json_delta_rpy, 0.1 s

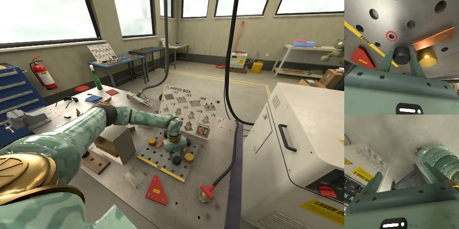R 267 -480 252, -1 0 -100, -91 42 1, 110. L 454 216 45, -22 -26 -94, 78 -63 0, 44. Base. Head 33 37. Camera 152 48 606, 67 44 -60, 55 -84 0

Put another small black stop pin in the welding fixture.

{"left": {"position": {"x": 0.4, "y": 0.4, "z": -1.4}, "grip": 0.30}}
